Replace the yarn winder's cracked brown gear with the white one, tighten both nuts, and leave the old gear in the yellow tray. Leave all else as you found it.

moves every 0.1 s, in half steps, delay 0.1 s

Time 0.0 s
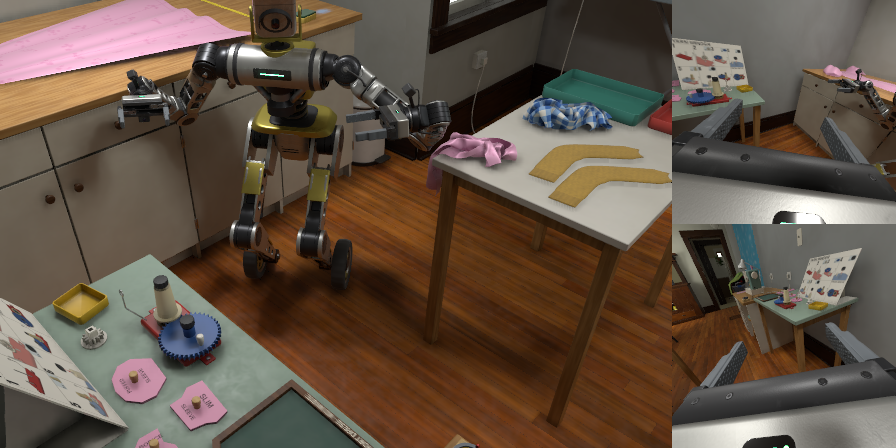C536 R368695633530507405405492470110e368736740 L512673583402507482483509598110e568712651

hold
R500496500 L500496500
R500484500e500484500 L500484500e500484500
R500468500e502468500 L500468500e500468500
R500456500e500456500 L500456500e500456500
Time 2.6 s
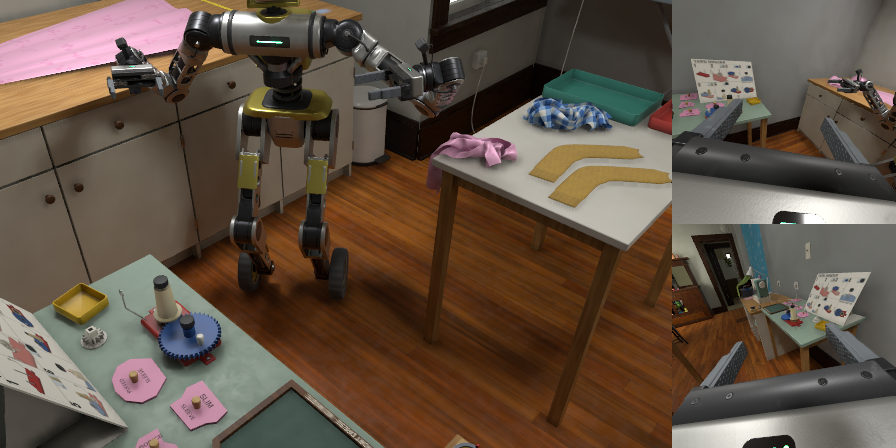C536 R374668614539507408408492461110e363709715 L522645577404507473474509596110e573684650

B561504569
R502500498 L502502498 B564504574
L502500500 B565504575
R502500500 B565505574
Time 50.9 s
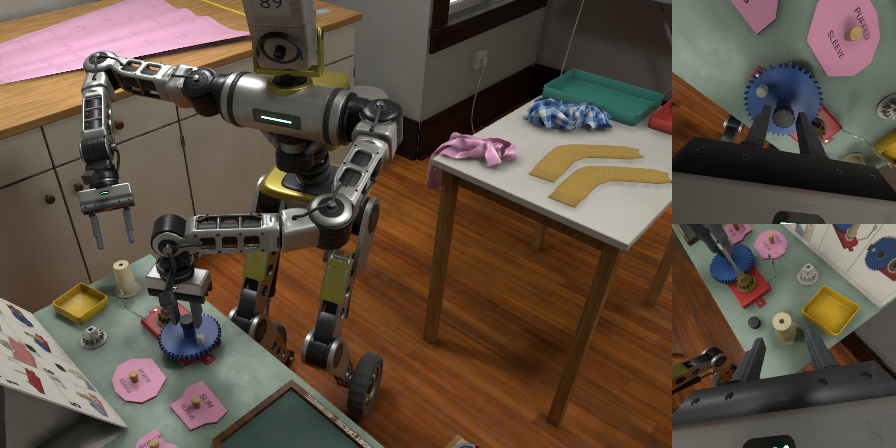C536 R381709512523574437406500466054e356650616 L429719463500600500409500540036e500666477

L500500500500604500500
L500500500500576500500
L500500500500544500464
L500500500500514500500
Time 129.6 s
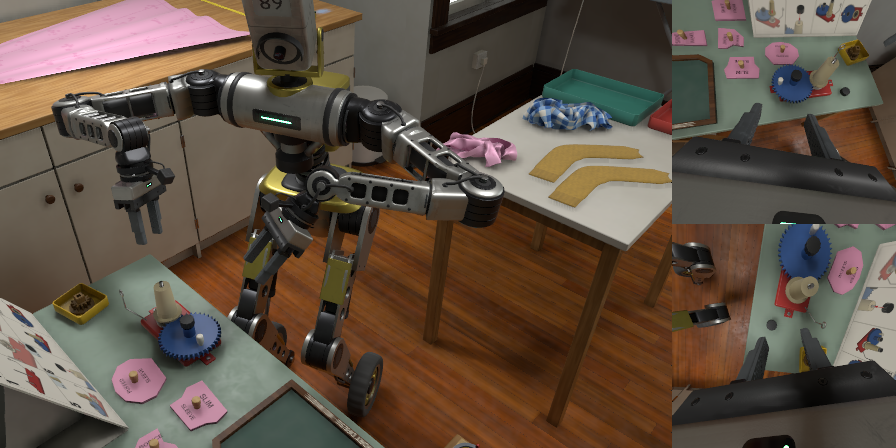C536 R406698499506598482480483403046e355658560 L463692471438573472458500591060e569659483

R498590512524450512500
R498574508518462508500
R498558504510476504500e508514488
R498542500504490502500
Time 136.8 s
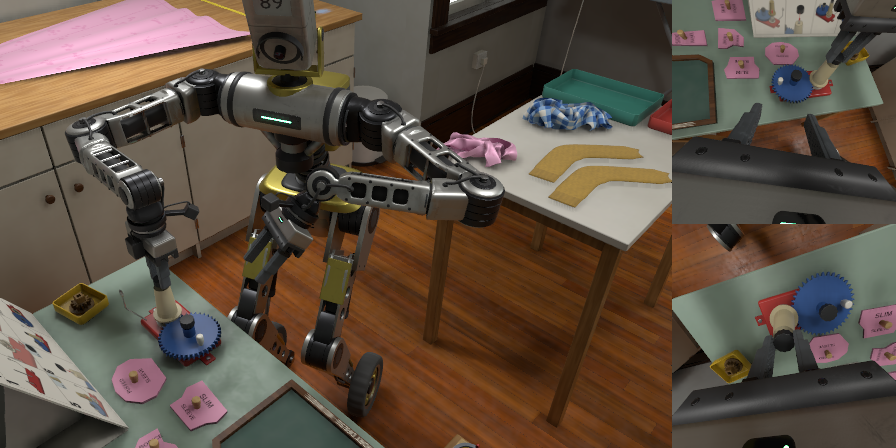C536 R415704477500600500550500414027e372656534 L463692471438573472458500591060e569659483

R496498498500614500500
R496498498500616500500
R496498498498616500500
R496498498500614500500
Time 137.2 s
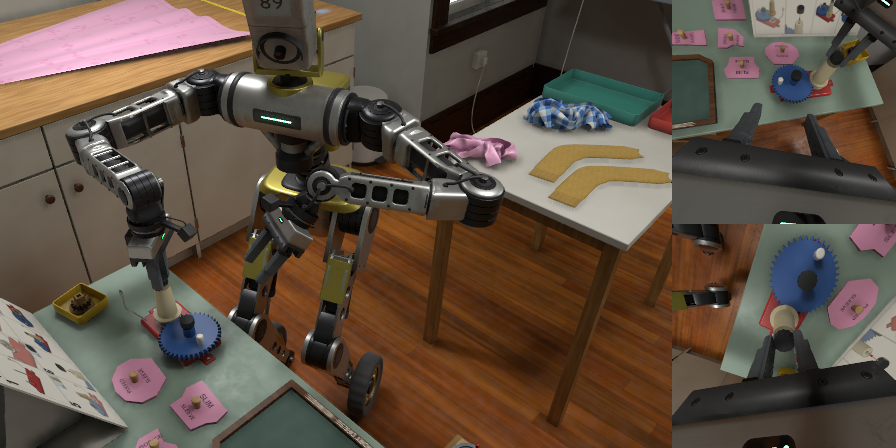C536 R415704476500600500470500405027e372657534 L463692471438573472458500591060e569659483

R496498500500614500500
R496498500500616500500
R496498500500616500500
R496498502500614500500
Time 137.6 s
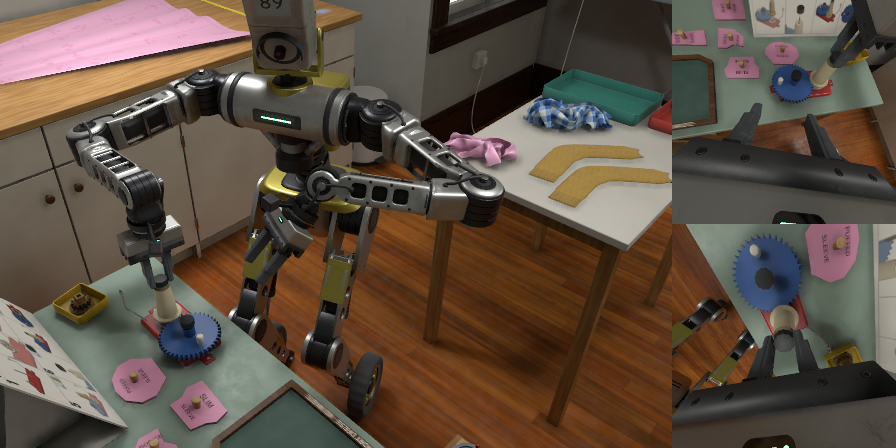C536 R415704476500600500409500458027e372658534 L463692471438573472458500591060e569659483

R496498502500614500500
R498498502500614500500
R498498502500614500500
R498498502500614500500
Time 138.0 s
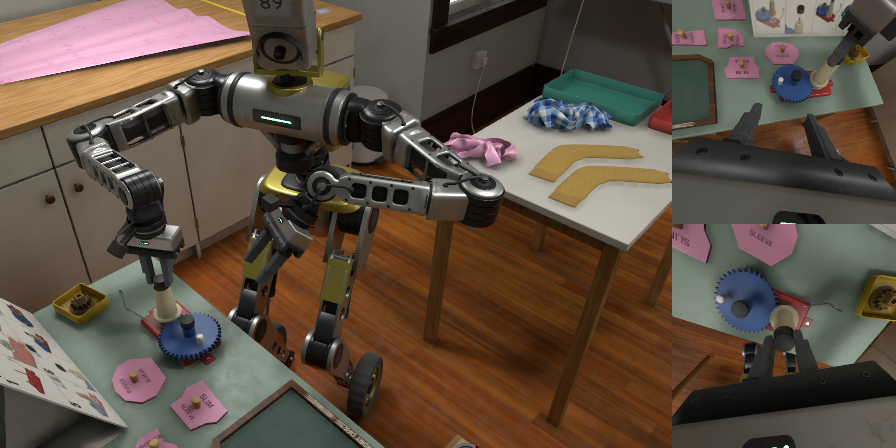C536 R415704476500600499408500539027e373659534 L463692471438573472458500591060e569659483

R498498502500616498500
R500498502500616498500
R500498502500614500500
R500498502500614500500e498500502
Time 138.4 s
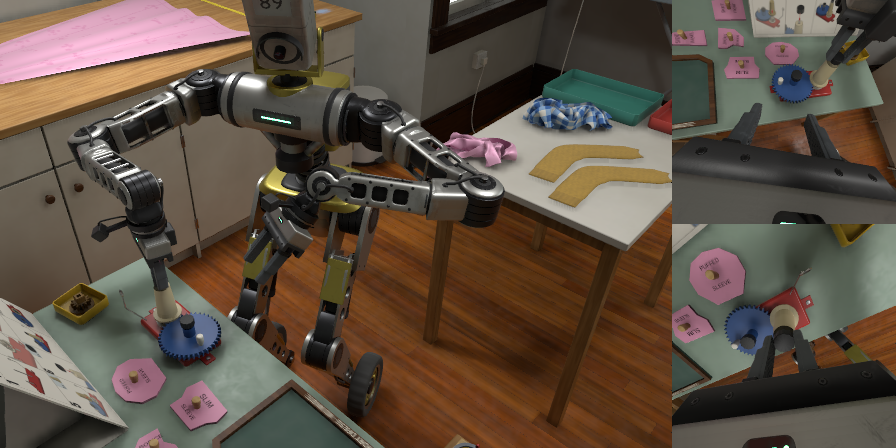C536 R415704476500600500467500595027e373661534 L463692471438573472458500591060e569659483

R500498500500612500500
R500500500500606500500
R500498500498568500500
hold
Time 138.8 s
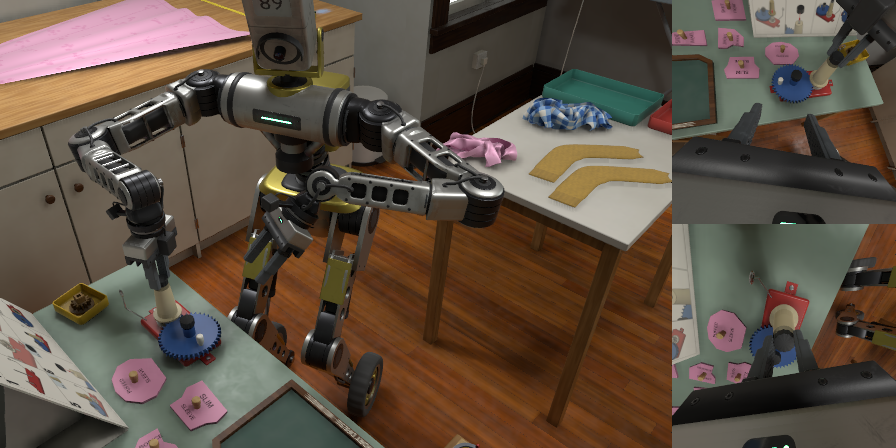C536 R415704477500600500543500590027e373661534 L463692471438573472458500591060e569659483

hold
hold
R500498500500494500514
R500498500498480500509
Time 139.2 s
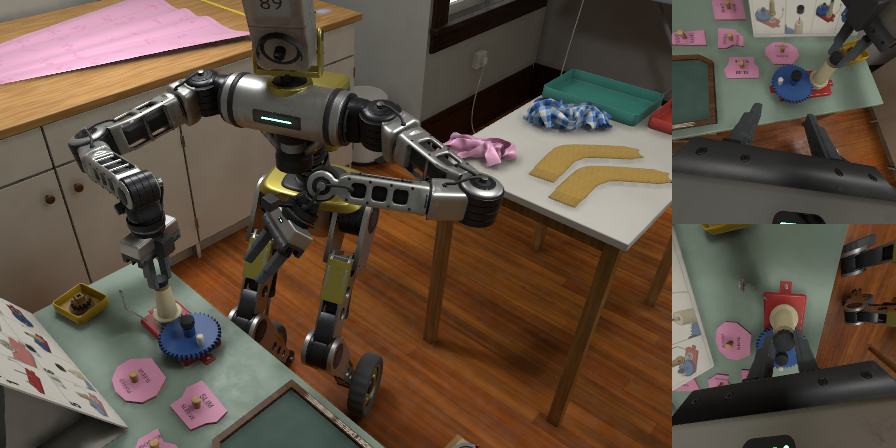C536 R415704477500600500546500589027e373661534 L463692471438573472458500591060e569659483

R500498500498444500500
R500498500500410500500
R500498500500394502500
R500498500498390500500
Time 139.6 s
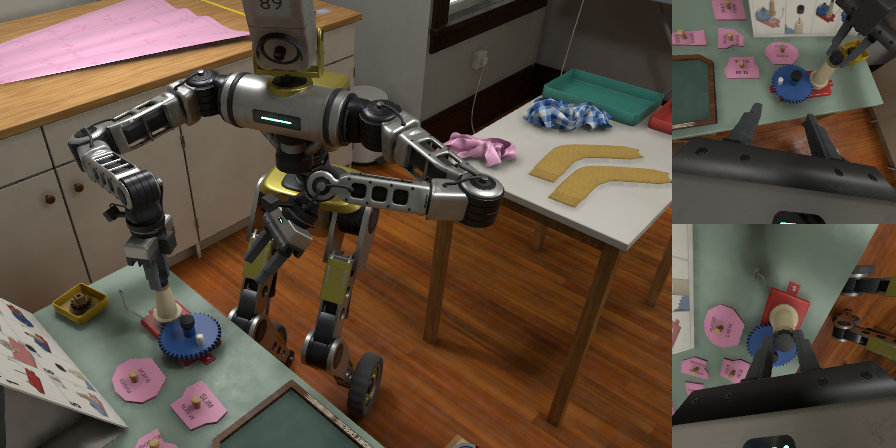C536 R415704477500600500501500600036e373660534 L463692471438573472458500591060e569659483

R502500500498390500500
R500500500500390500500
R500500500500388502500
R500500500500388500500
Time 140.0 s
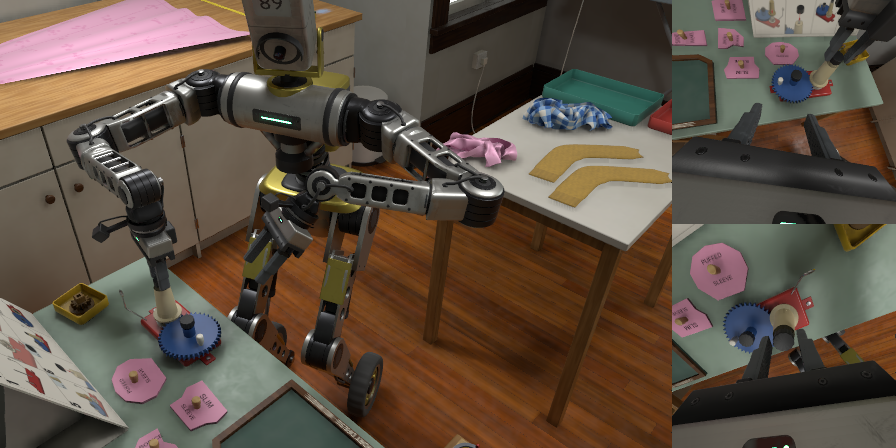C536 R415704477500600500428500569036e372659534 L463692471438573472458500591060e569659483

R500500500500390500500
R498500500500390500500
R500500500500390500500
R500498500500390500500
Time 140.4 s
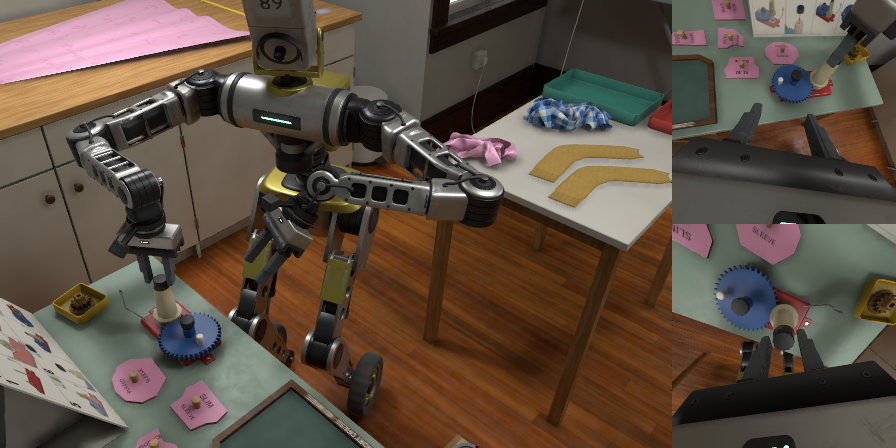C536 R415704477500600500400500494036e372658535 L463692471438573472458500591060e569659483

R500498500500390500500
R500500500500390500500
R500500500500390500500
R500500500500388500500
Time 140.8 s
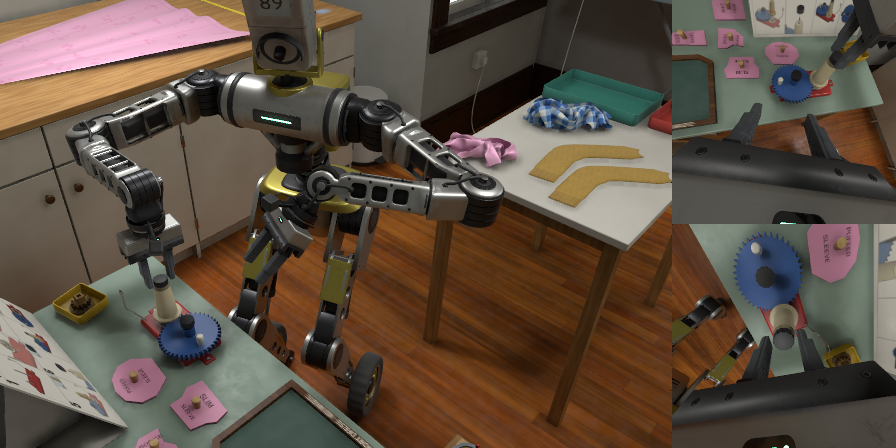C536 R415704477500600500435500424036e372657534 L463692471438573472458500591060e569659483

R500500500500388500500
R500500500500390500500
R500500500500390500500
R500500500500390500500
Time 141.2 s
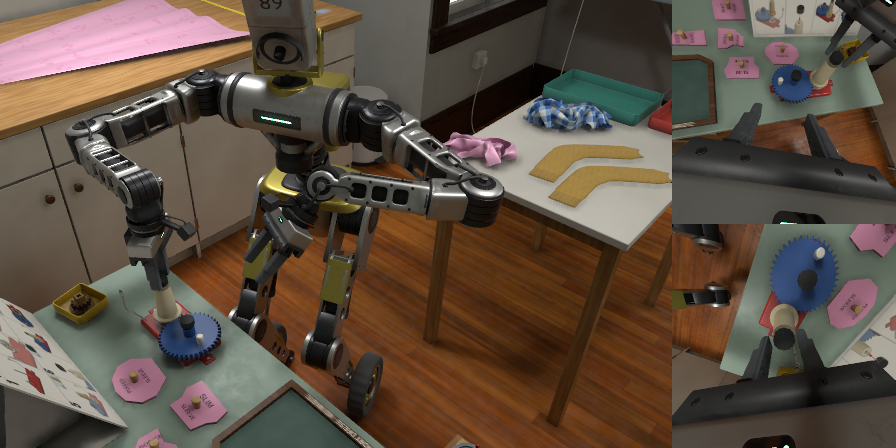C536 R415704477500600500512500401036e372656534 L463692471438573472458500591060e569659483

R500498500500390500500
R500498500500394500500
R500500500500424500500
R500500500500458500464
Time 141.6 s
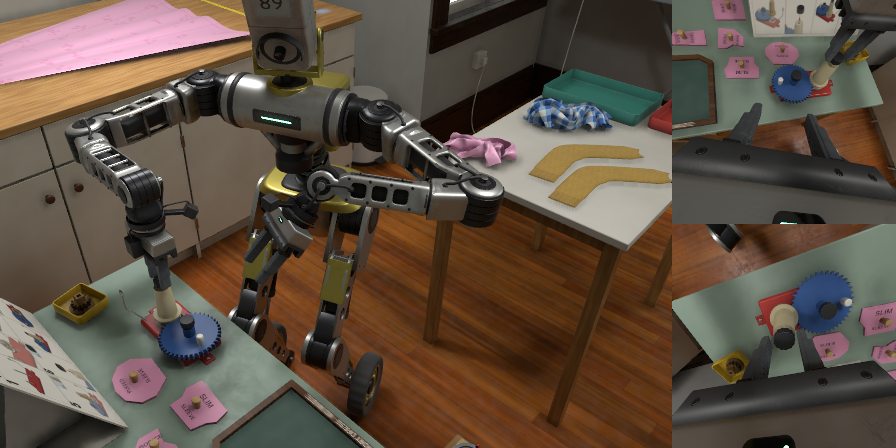C536 R415703477500600500578500437036e372656534 L463692471438573472458500591060e569659483

R500500500500486500500
R500500500500512500500
R498500500500554500500
R498500500500592500500
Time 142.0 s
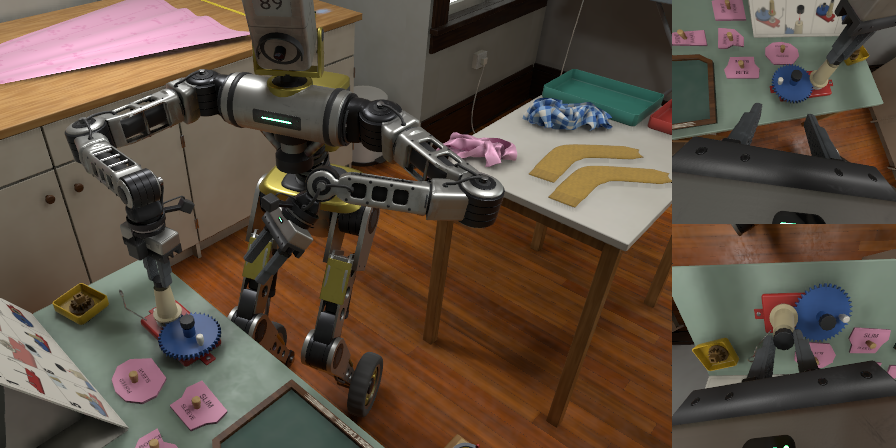C536 R415703477500600500579500439027e372656534 L463692471438573472458500591060e569659483

R498500500500610500500
R498500500500614500500
R498500500500614500500
R498500500500614500500
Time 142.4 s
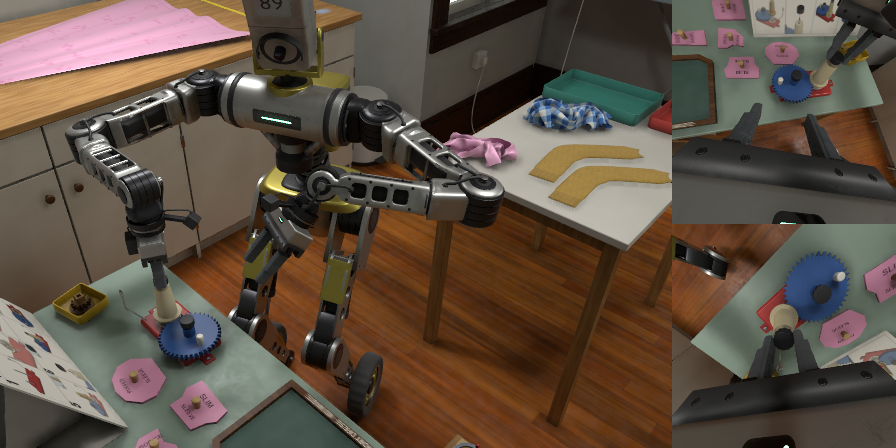C536 R415703477500600500512500401027e372656534 L463692471438573472458500591060e569659483

R498500500500614500500
R498500500500612500500
R498500500500612500500
R498500500500614500500
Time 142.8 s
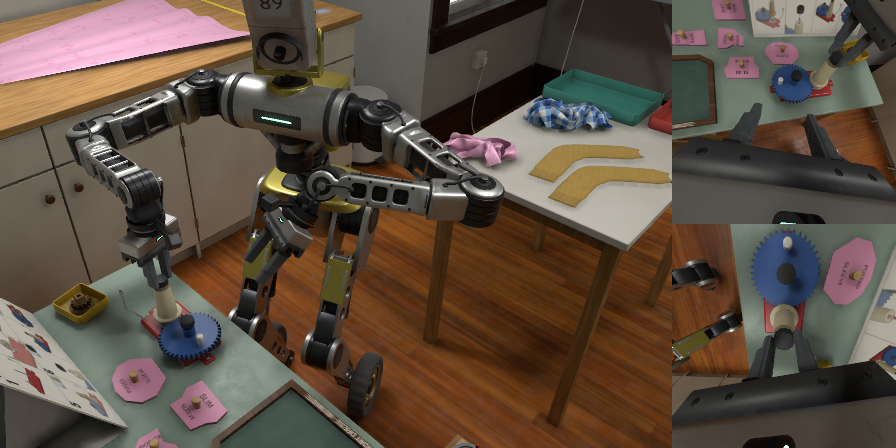C536 R415704477500600500435500424027e372657534 L463692471438573472458500591060e569659483

R498500500500614500500
R498500500500614500500
R498500500500614500500
R498500500500614500500e498498502
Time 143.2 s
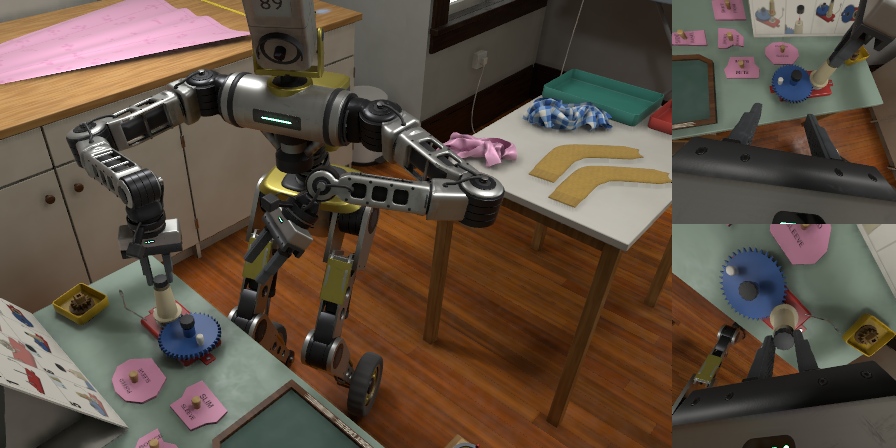C536 R415704477500600500400500498027e373658534 L463692471438573472458500591060e569659483

R498500500500614500500
R498500500500614500500
R498500500500614500500
R498500500500614500500
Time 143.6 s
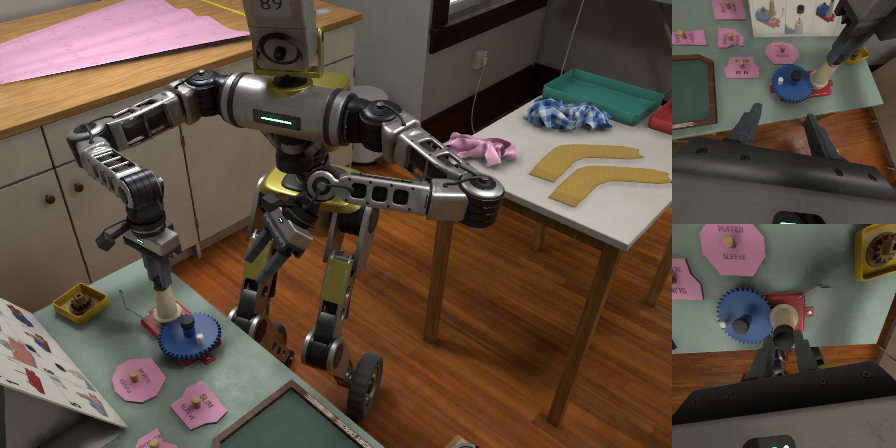C536 R415704477500600500432500573027e373659534 L463692471438573472458500591060e569659483

R498500500498614500500
R498500500498612500500
R498500500500612500500
R498500500500606500500
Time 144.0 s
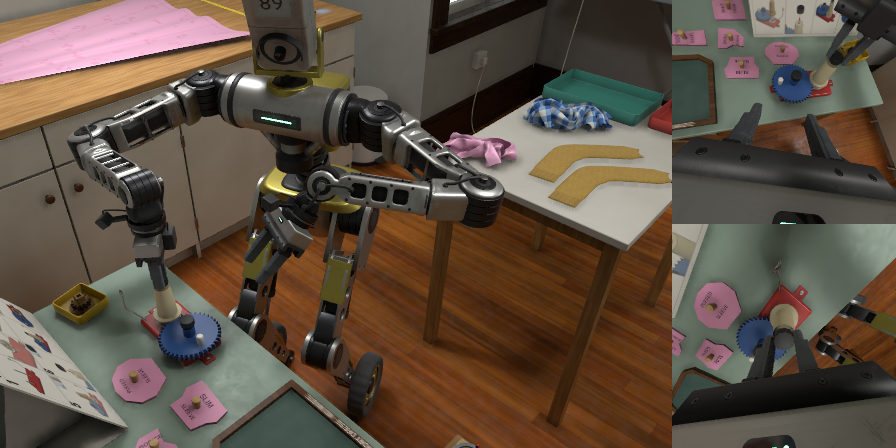C536 R415704477500600500508500600027e373660534 L463692471438573472458500591060e569659483

R498500500498568500500
R498500500498526500500
hold
hold
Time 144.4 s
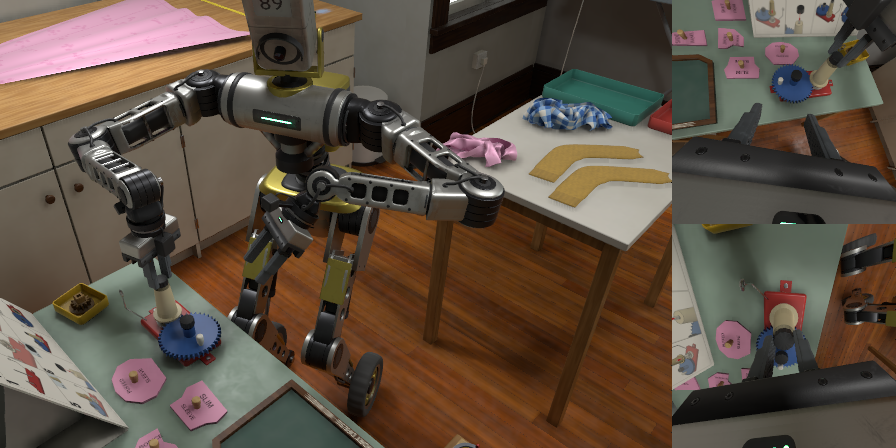C536 R415704477500600500547500588027e373661534 L463692471438573472458500591060e569659483

R498500500500492502515
R498500500500480502509
R500500500500444500500
R502500500500408500500
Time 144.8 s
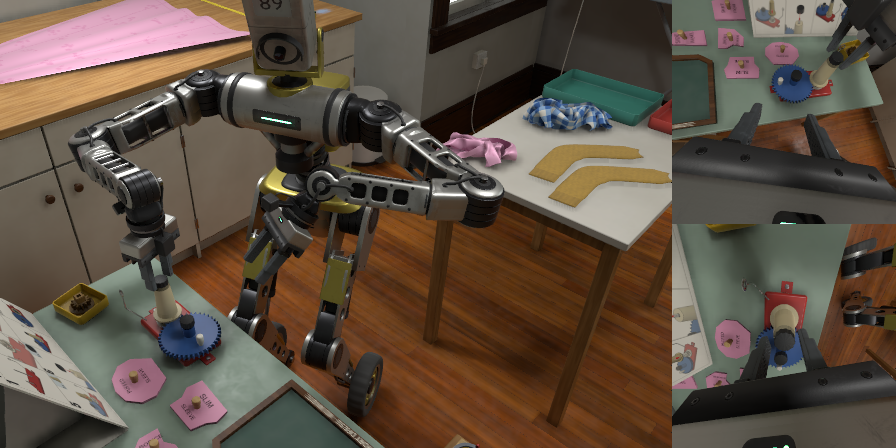C536 R415704477500600500537500593036e373660534 L463692471438573472458500591060e569659483

R500500500500392500500
R500500500498390500500
R500500500500390500500
R500500500500390500500
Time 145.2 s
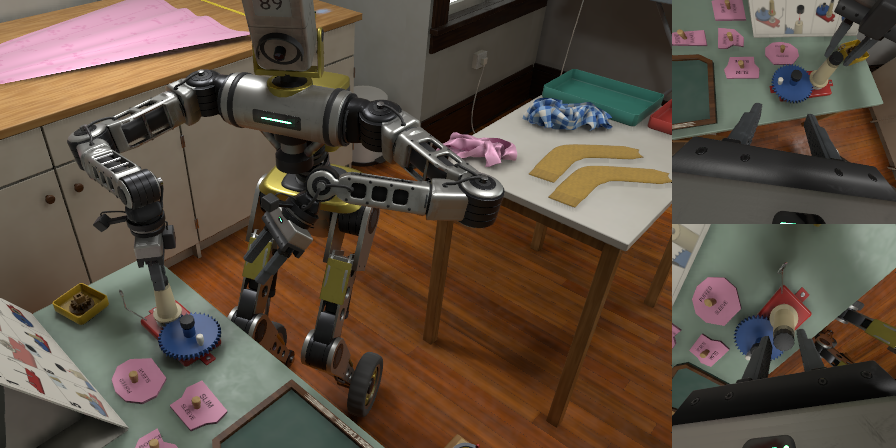C536 R415704477500600499461501592036e373659534 L463692471438573472458500591060e569659483

R500500500500390500500
R500500500500390500500
R500500500500388500500
R500500500500388500500
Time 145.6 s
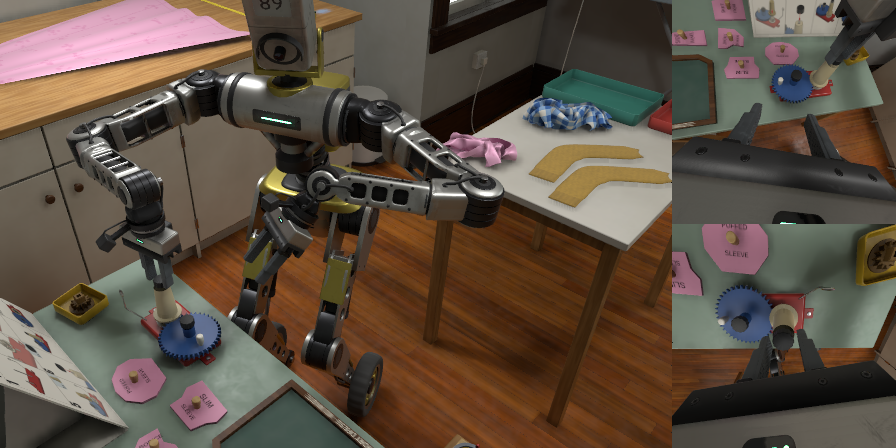C536 R415704477500600500406500535036e372658534 L463692471438573472458500591060e569659483

R500500500500390500500
R500500500500390500500
R500500500500390500500
R500500500500390500500
